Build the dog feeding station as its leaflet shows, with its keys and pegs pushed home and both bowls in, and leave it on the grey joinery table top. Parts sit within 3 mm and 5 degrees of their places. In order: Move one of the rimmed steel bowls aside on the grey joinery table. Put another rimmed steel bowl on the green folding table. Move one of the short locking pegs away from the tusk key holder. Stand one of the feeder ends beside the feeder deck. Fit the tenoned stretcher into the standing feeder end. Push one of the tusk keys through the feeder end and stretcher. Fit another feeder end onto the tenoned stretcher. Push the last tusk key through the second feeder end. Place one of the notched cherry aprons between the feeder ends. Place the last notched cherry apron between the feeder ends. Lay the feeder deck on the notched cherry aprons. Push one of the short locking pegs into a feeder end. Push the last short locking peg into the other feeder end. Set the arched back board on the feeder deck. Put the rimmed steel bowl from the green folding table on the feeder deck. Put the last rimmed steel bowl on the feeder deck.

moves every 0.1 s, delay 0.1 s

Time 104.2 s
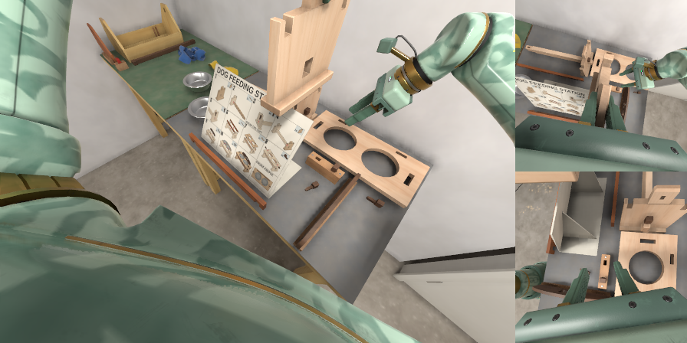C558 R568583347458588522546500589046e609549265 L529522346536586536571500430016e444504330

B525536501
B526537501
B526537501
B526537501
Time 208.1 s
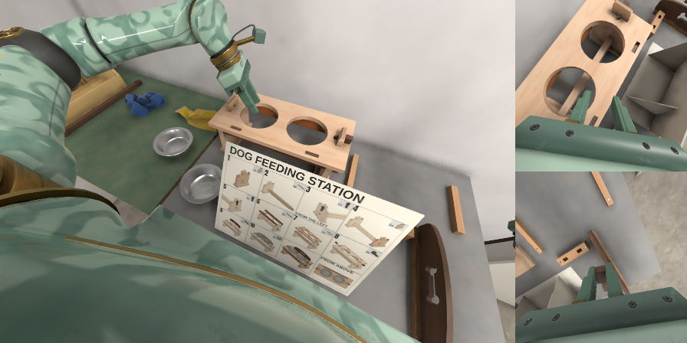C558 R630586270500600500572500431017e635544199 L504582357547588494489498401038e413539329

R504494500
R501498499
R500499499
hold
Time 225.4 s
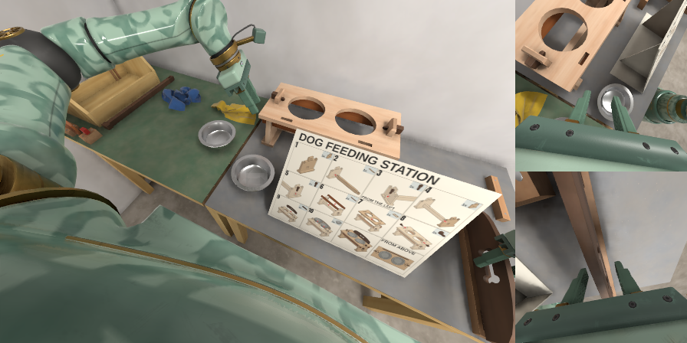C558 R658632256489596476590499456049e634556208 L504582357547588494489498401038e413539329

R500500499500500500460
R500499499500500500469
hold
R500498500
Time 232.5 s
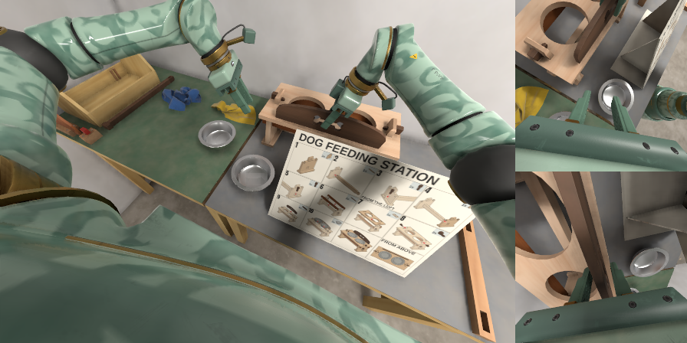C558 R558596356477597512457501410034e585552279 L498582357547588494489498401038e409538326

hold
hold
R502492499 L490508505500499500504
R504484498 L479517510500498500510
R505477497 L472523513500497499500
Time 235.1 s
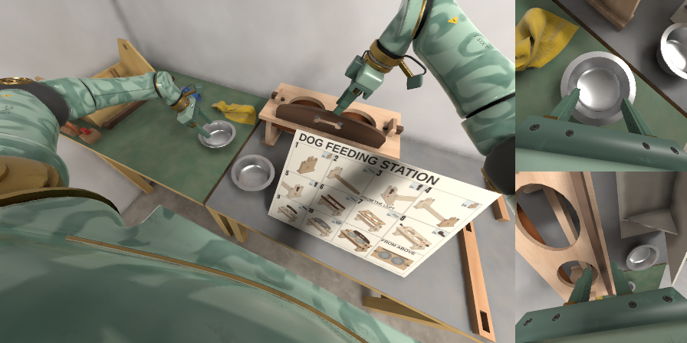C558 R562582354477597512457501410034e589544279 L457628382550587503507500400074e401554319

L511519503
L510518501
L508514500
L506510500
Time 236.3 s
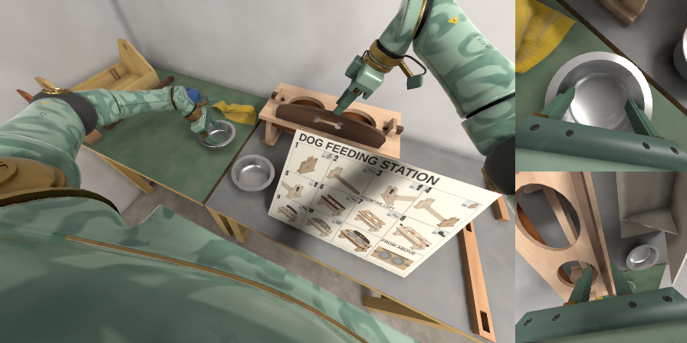C558 R562582354477597512457500410034e589544279 L463639383550587504507500400091e408560322

hold
L500498499500500500503
L500494499
L500489499
L500482499
L500478500
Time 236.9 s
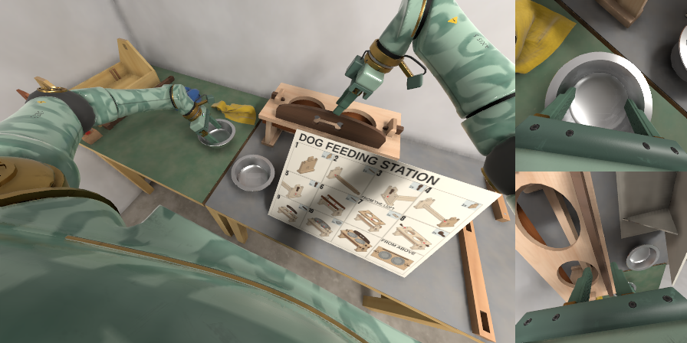C558 R562582354477597512457500410034e589544278 L463637383550587504507500400089e407559322

L500479500
L500484499
L500490499
L500494500
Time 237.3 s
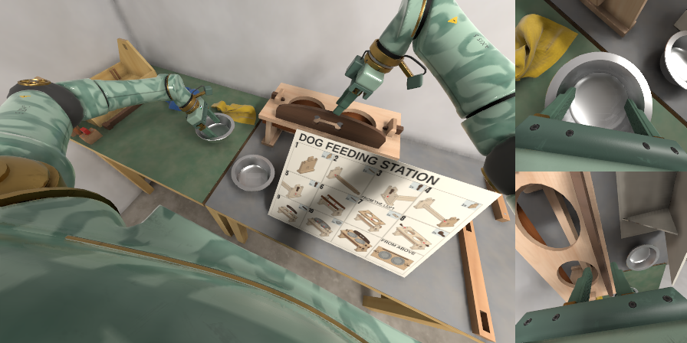C558 R562582354477597512457500410034e589544279 L463629383550587504507500400089e404555321

L500497500
hold
hold
R500485499 L508487501
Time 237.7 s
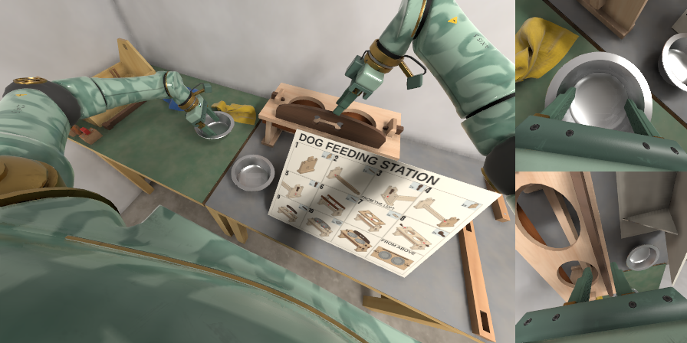C558 R562582354477597512457500410034e589544279 L463628383550587504507500400089e404554321

R500473499 L517473504
R500475499 L523463506
R500484499 L525460507
R500492500 L527458508500499500500
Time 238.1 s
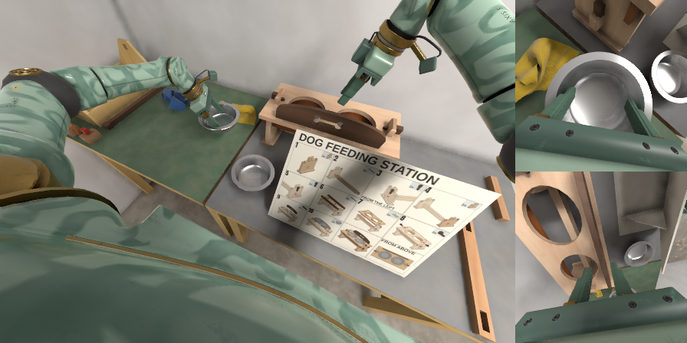C558 R562573354477597512457501410034e589539279 L471615385550587504507500400089e405551323

L528460507
R500499499 L531459507e518484513
L532461507e521484513
L534463507e523486512
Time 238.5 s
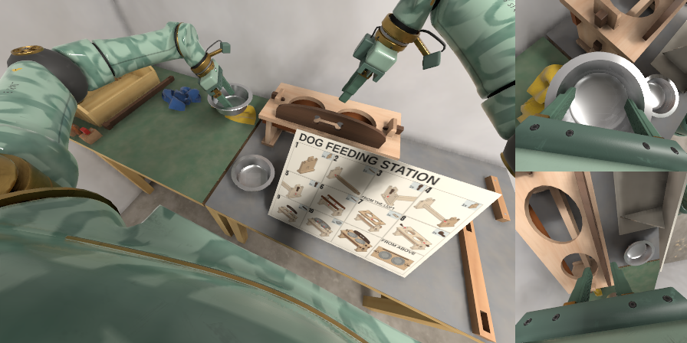C558 R562571354477597512457500410034e588537279 L484598389550587504508500400089e412545328

L536467506e526487512
L540470505
L543472504
L545477503
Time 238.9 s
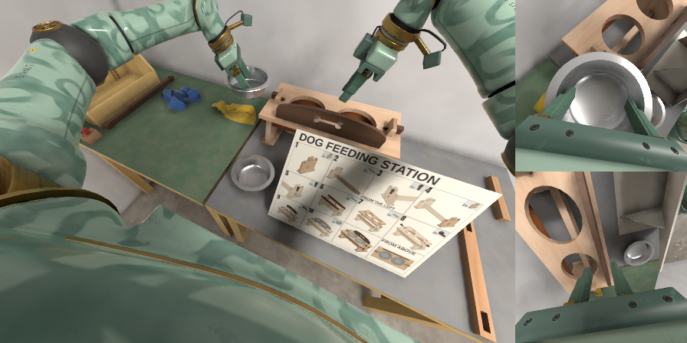C558 R562571354477597512457500410034e588537279 L500583391550587504508500400089e424539333

L546482501
L547488499501500499500
L549494498
L548502496
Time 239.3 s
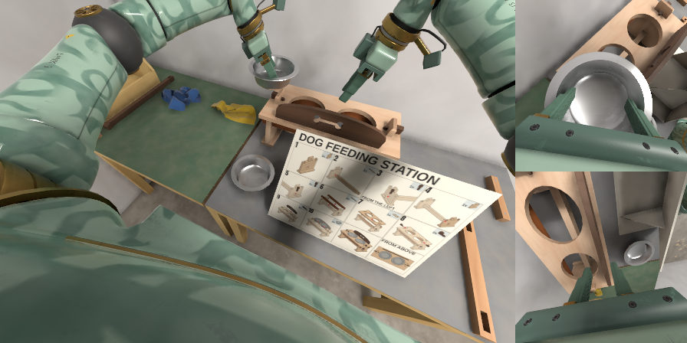C558 R562571354477597512457500410034e588537279 L521577392550587504508500400089e441535337

L547511493
L543520492
L540526491
L534527492
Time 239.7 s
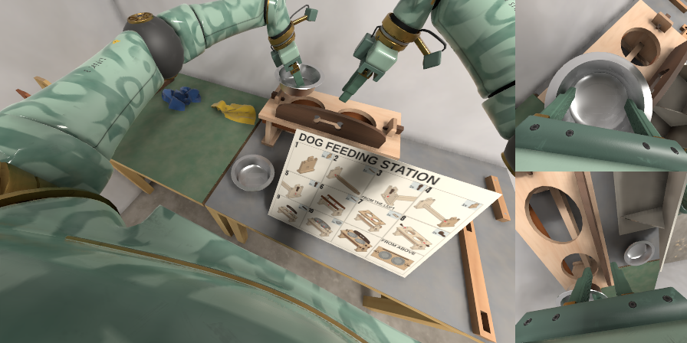C558 R562571354477597512457500410034e588537279 L541583389550587504508500400089e459537337

L526526493
L515521495
L505515498
L499508500
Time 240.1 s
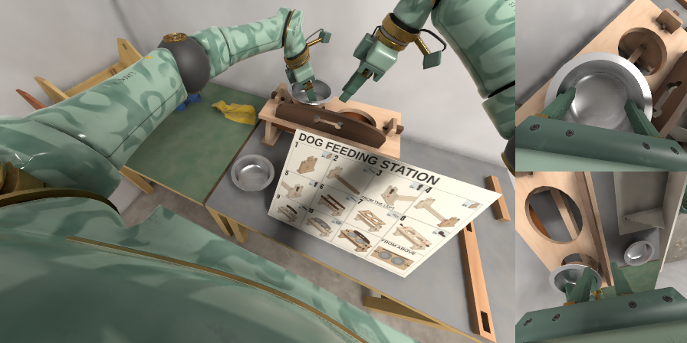C558 R562571354477597512457500410034e588537279 L551594386550586504508500400089e470543334

L499504500
hold
hold
hold
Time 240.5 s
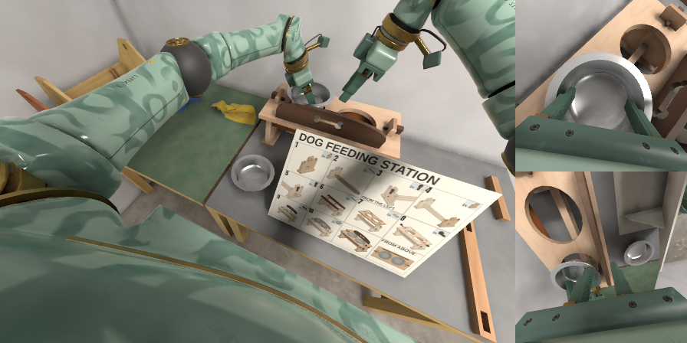C558 R562571354477597512457500410034e588537279 L551596387550586504508500400089e471545334

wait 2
L500505498
L499512498
L499517498
L499519498
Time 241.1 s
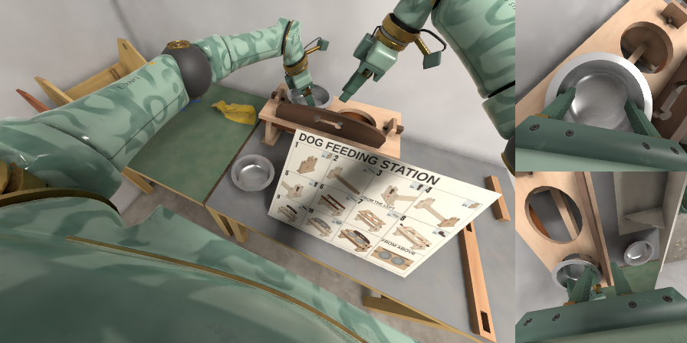C558 R562571354477597512457500410034e588537279 L551598386550586504508500400089e470546334

L499516498
L499514498
L500510499
L500508499
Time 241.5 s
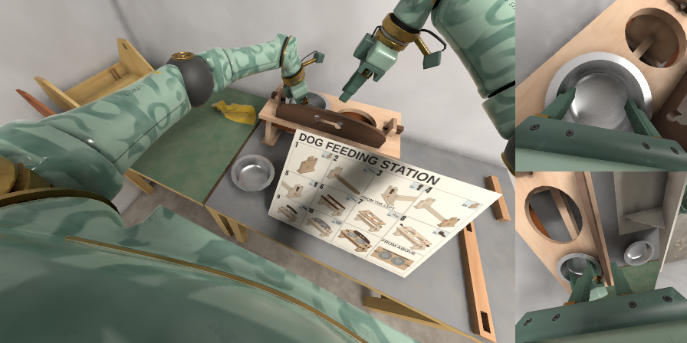C558 R562571354477597512457500410034e588537279 L551607386550586504508500400089e471551333

L500505499
L499503499
hold
hold
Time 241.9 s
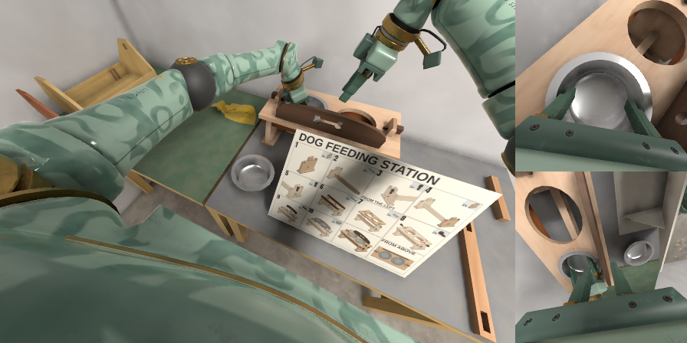C558 R562571354477597512457500410034e588537279 L551609386550586504508500400089e471552333

L500499500500500500490
L500499500500500500490
L500499499500500500490
L500499499500500500495
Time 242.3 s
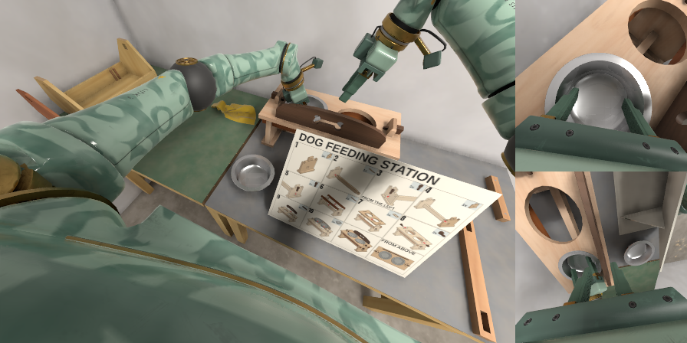C558 R562571354477597512457500410034e588537279 L551609386550586504508500400079e472552333

hold
hold
hold
hold
L495493500
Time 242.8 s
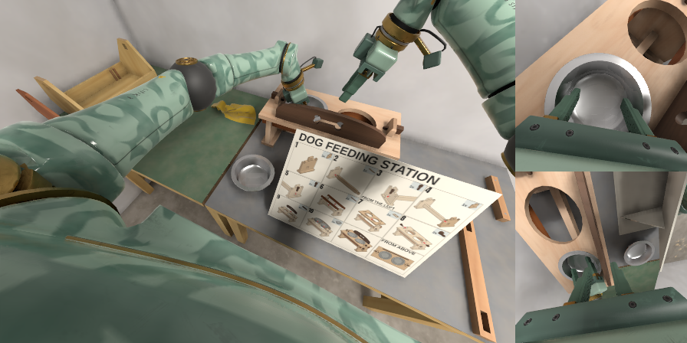C558 R562571354477597512457500410034e588537279 L551609386550586504508500400074e472552333

L491485499499499500500
L486476498
L484469498
L487461499
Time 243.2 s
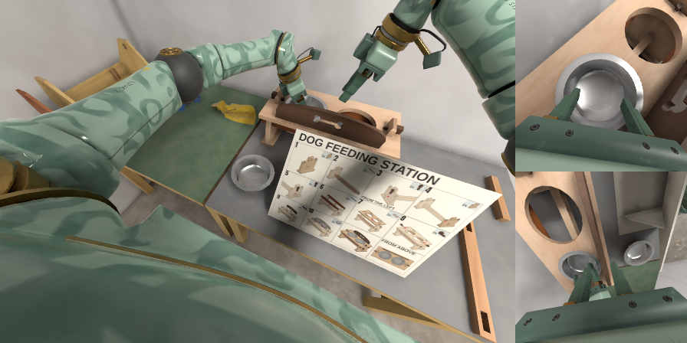C558 R562571354477597512457500410034e588537279 L546601385550586504509500400074e465549335

L491455497500501500500
L488456490500505500500
L480462482500509500500
L470477473500512500500
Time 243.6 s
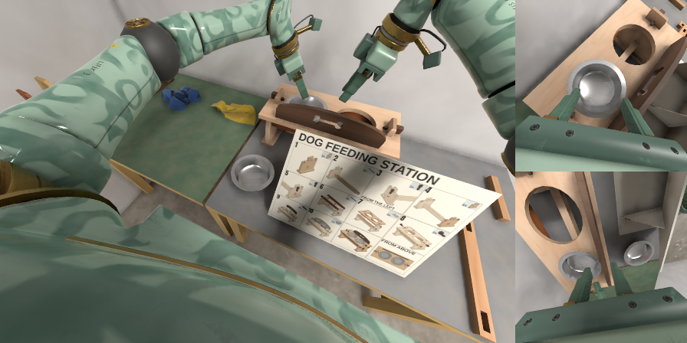C558 R562571354477597512457500410034e588537279 L540583383550586502504500400074e456539337

L464490466500515501500
L461497463500517501500
L461500462499517500500
L461502462499516500500
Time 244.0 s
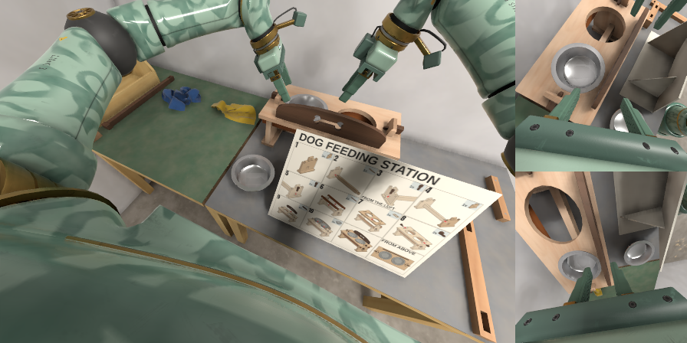C558 R562571354477597512457500410034e588537279 L525579368549587492482501402074e438536337

L460505463499515500500
L463515466499513500500
L467526469499511500500
L472535474499507501500
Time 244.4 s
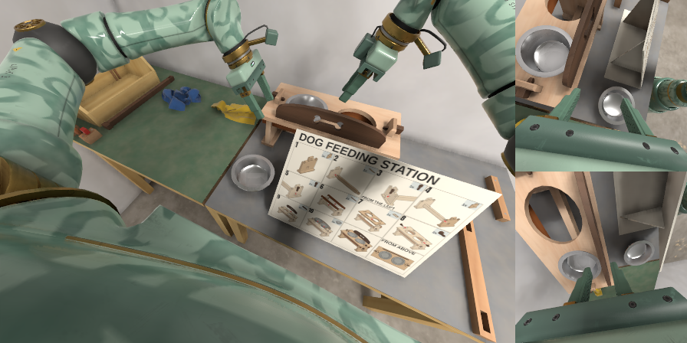C558 R562571354477597512457500410034e588537279 L509583354547587483463502407074e420538332

L477540478499504501500
L480544481500503500500
L482545483
L482545484
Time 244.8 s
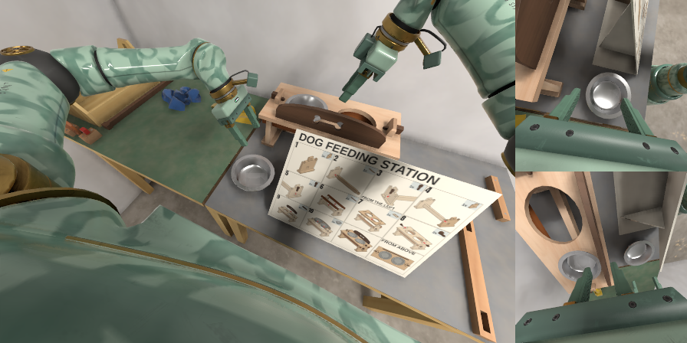C558 R562571354477597512457500410034e588537279 L499601344545587480457501410074e409544326

L483545485
L489541486e496511495
L495534489e500508498
L500524492
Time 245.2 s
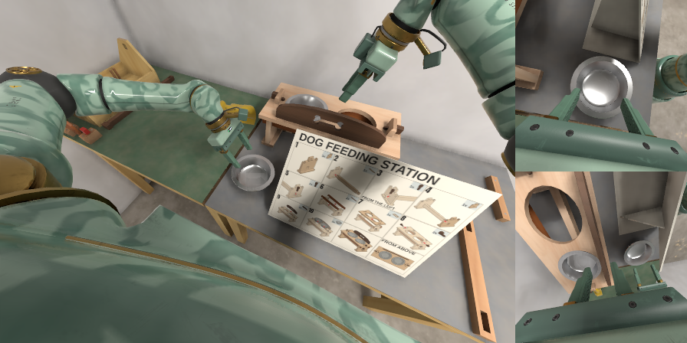C558 R562571354477597512457501410034e588537279 L493620338545587479457501410074e404550322

L503515495
L504508498
L502503499
L501500499
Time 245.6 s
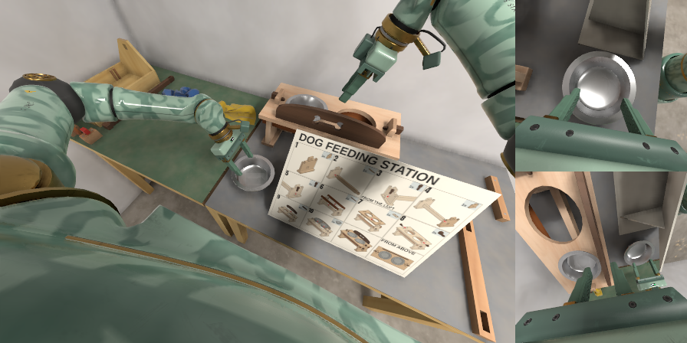C558 R562572354477597512457500410034e588537279 L494627337545587479457501410074e406554323

hold
hold
L505508498499501500500
L509516497
L511520497
